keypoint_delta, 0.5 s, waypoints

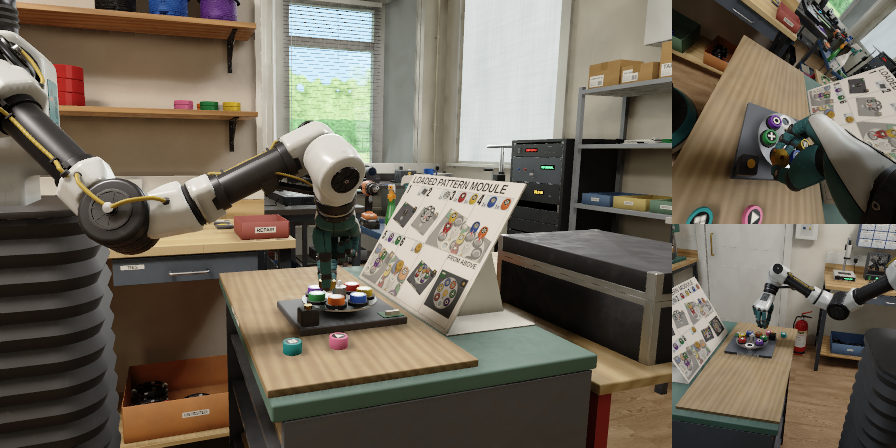R -15 215 823, 0 100 0, 2 0 100, 21, tips 15 28 124, 24 63 125, 6 64 126, -10 41 57, -22 41 51. Base. Camera 317, 0 14 99, 100 -1 0

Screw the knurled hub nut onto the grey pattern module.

R520494573508501514495501484t501512497i499495499m500494498r500501499l500500499 B500500500
